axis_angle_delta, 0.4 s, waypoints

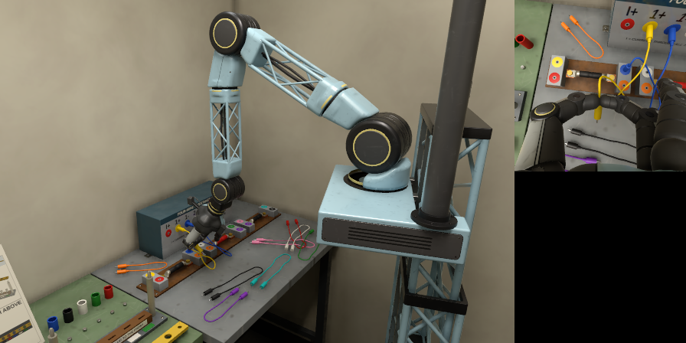R 640 -124 130, 51 -12 -85, -24 -97 -1, 0, tips 0 -13 158, 30 104 172, 0 8 160, -30 102 172. Base. Camera 78 1042 832, 26 -91 -32, -96 -28 1

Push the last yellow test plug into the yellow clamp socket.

position: 4.3 4.1 0.1; rotation: -0.34 -0.94 -0.04 23.8; thumb: 0.0 1.8 -1.3; index: 0.0 -0.3 0.2; middle: 0.0 -2.8 -2.2; ring: 0.0 -0.2 0.1
